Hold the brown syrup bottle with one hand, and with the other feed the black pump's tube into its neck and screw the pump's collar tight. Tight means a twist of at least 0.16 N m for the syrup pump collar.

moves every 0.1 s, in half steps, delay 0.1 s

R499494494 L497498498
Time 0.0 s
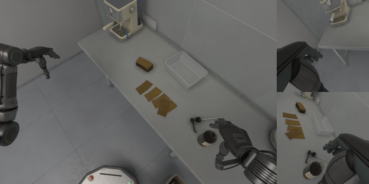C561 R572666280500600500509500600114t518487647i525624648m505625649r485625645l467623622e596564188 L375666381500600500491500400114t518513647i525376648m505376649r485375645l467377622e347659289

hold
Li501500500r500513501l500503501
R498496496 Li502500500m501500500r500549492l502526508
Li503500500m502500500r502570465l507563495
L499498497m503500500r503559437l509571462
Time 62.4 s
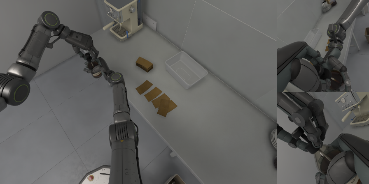C561 R414686395403524511511499599017t516530645i524570647m506560647r485571644l467605630e478654282 L425665392501600504401501510026t517467648i528423649m507424649r488449566l474450561e374621318

L505430489i500498500m500499500
L503428492502494501500t501499500m500498500r500500501
R501494496498502496500 L500442493500478500500t500502500i500496500m500496500r500501502l500501502
R501494496499504497500 L501458496500458500500t500506499i500493500m500493500r500500504l501502503
R501494496499506497500 L499478494498432499500t500506500m500493500r500501505l500501503
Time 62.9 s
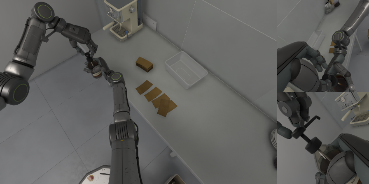C561 R414686395404524510511500599017t517530645i524570647m506559647r485571644l467605630e478654282 L426653391501600504400501504032t518470648i528420649m507420649r488450568l474451562e373621318

R501492498501508498500 L499488494499410497500t500504500r500501503l501503504
R501492498499510497500t505525494i500489497 L502496494501394496500r500503505l501502506
R504492498499512497500 L502496494502386494500r500502504
R504492498501512498500 L502496494502382494500r500502504
R504494498501512498500 L502496497502382494500r500500503l500500502
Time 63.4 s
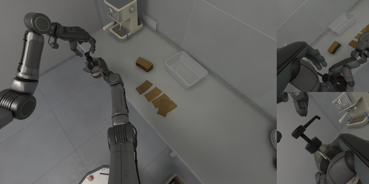C561 R414686396404524516517500599017t517530645i524570647m506559647r485571644l467605630e477656280 L425652391500600504419502441043t518475648i528415649m507414649r488453575l475454569e373636310

R501492498500510500500 L502498497501380496500
R501494498498510499500 L502498497501380496500r500499502
R501494498500510500500 L501498496499378497500
R504494498501512498500 L501496496499378497500
R502494497501512498500 L501496496501376498500
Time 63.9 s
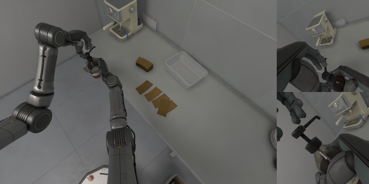C561 R415686397406523523524500597017t517530645i524570647m506559647r485571644l467605630e475659276 L425652391502600503491503400043t518475648i528415649m507414649r489452578l474454570e388645299

R501494498499512497500 L502496497500378500500
R501494498499510497500 L502496497500380500500
R501494498499510497500 L502496497500386500500
R501494498499510497500 L501498496500392500500
R501494498500510500500 L499502494500404500500
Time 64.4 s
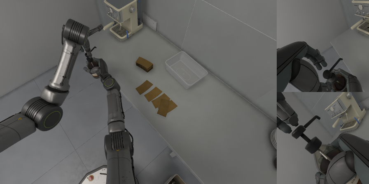C561 R415686397408524531531500595017t517530645i524570647m506559647r485571644l467605630e473661273 L426652391502600504568502427043t518475648i528415649m507414649r489452578l474454570e404636300

L498510496500422500500
R499494497499504497500 L498528496500448500500
R499494497499502497500 L497548498
L497558498
L497556498
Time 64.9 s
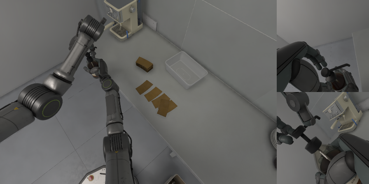C561 R415686398409523534535500594017t517530645i524570647m506559647r485571644l467605630e471661272 L426657392500600504593502463043t518475648i528415649m507414649r489452578l474454570e408623306

L499540497
L501526496
L501512496
hold
hold
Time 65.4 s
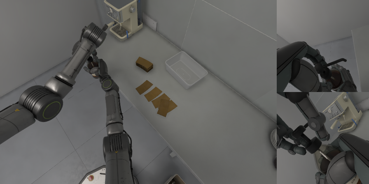C561 R415686398409523534535500594017t517530645i524570647m506559647r485571644l467605630e471662272 L426665392500600504593501463043t518475648i528415649m507414649r489452578l474454570e408625305

L498498496
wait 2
L494498498497500498500t500497500i500502500m500503500
L491500503493500496500t500493500i500506500m500507500
L491500503492500494500t500490500i500509500m500509500
L494500501495502497500t500496500i500504500m500505500
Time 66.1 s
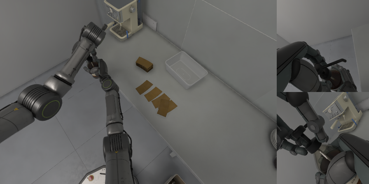C561 R415686398409523534535500594017t517530645i524570647m506559647r485571644l467605630e471662272 L425666392501600502593499463034t518470648i528419649m507419649r489452578l474454570e407624306

L498496496498520499500t500496500i500504500m500505500
L499496494500540500500t500495499i500502500m500502499
L499496494503568499500t501483495i499507498m500507497r500500497l500499498
L499498494503586499500t502473491i498513496m499512495l501499497
L498498496504600501500t502471490i498514496m499513495r500500496
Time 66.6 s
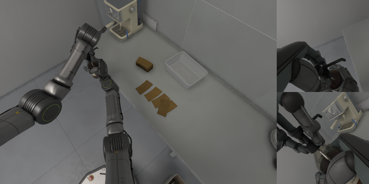C561 R415686398409523534535500594017t517530645i524570647m506559647r485571644l467605630e471662272 L425666393503600500581497442025t519465648i528422649m507423649r489452577l474453569e405629304

L498496496504608501500t502472490i498516495m499514494r500500497l501499497
L498496496504612501500t502472490r500500497l501499497
L498496496504616501500r500500497
L498496496504618501500t502474491i498514496m500512495r500500497l500500497
L498496496506622499500t502475492r499499497
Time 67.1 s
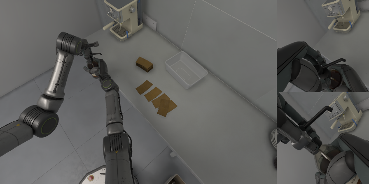C561 R415686398409523534535500594017t518530645i524570647m506559647r485571644l467605630e471661272 L425666393502600499518499402023t518465647i529423649m506424649r489452572l475452565e396646295

L498496496506624499500t502476492i498513496m501511496r499499497l500500497
L498496496504624498500t502477493r500499497l500499498
L499496497504616498500t500478493i498512496m500510496l500499498
L499496497502600497500r500499498
L501496496502576497500t496479494i498512497m500508497r499498499l500499499
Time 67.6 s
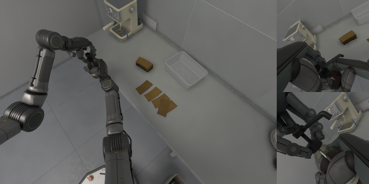C561 R415686398409523535536500593017t517530645i524570647m506560647r485571644l467605630e471662272 L424666393501600501438501422024t523465648i528422649m507425649r489451568l474451561e378647301

L501494496501546498500t494478493i498513497r499498499
hold
Lt492480493i499514496
Lt491481494
Lt490482494i499513496m500507497
Lt495484495i499511497m500506497
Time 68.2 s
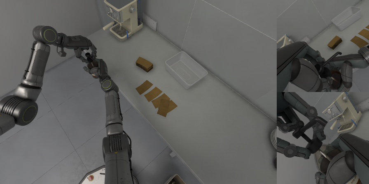C561 R415686398409523536536499593017t518530645i524570647m506559647r485571644l467605630e471662271 L424666393502600501420502440023t524465648i528422649m507425649r488449567l474450560e373642305

Lt496493498i500505499m500503499
L502492497500504500500t500499500i500499500m501500500
L503472495t499500500m500499500
L503444495t499500500i500499500m500499500
L503408495t499500500m500499500
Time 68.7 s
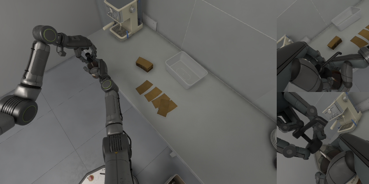C561 R415686398409523535536499593017t517530645i524570647m506559647r485571644l467605630e471662271 L424665393502600500420502441027t525466648i528420650m507424649r488449567l474450560e373642306

L498382496500500500500t500501499i500498500m500499499
L483382496t497506500i500495500m500493500r500502505l500501502
L464396493499496502500t496509500i500492500m500490500l501502506
R514494490 L432424491499494502500t495510500i500491500m501489500r500503505l500502504
R530494479 L401450490499492502500i500495500r500501506l501502506
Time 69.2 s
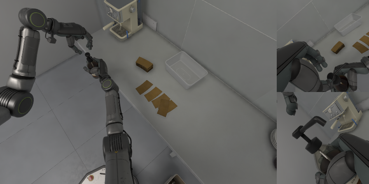C561 R415686398409523534535500594017t517530645i524570647m506559647r485571644l467605630e471662272 L423645393502600501420502441037t522471648i528415650m507417649r488451571l474452563e371633312

R556496463499502497500 L378470489499492502500r500500505l501501505
R578496448 L369480488499490502500t499501500m500499500r500499504l501501505
R597498437498504499500 L367484486499490502500r500500503
R611498430 L372486487499490502500
R616498426500504500500 L383486488499490502500
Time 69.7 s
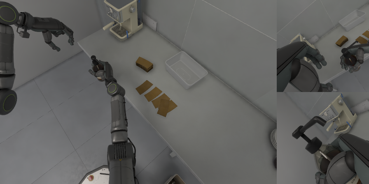C561 R426686391410524536537500593017t517530645i524570647m506559647r485571644l467605630e476669262 L399638391501600501423501436050t518478648i528410650m508410649r488452578l475454571e352633312

R619500425 L395488488499492502500
R619500425501504498500t504524495i500488497m500496499r500497499 L413488490499494502500
R619500425 L429490491499494502500
R620498424498504499500 L452492492
R620498424
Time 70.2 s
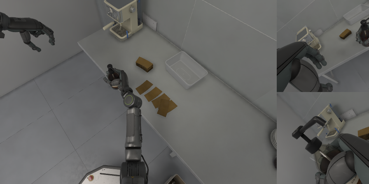C561 R447687378411524538539500592018t517530646i525571647m506560647r485571644l467605630e489678246 L379637390501600500427501432050t518478648i528410650m508410649r488452579l475454571e335632310

R620498424500502500500
R621500426500502500500 L499496497
R619500425500504500500
R619500425
R617500424498504499500
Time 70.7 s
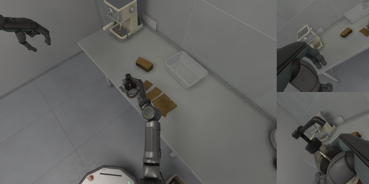C561 R474688362412524541542500591018t517529646i525571647m506560647r485571644l467605630e506682231 L375636389500600500428500431050t518478648i528410650m508410649r488452579l475454571e332631309

R616500426
R616500426499504497500
R616500426
R618500427501504498500
R616500426500504500500
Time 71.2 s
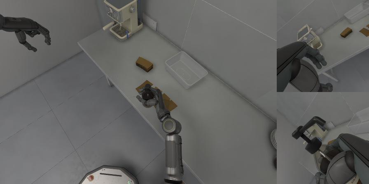C561 R498688347413524543544500590018t517529646i525571647m506560647r485571644l467605630e526680215 L375636389500600500428500431050t518478648i528410650m508410649r488452579l475454571e332631309

R616500426
R616500426498504499500
R616500426
R616500426498504499500
R616500426m500495497
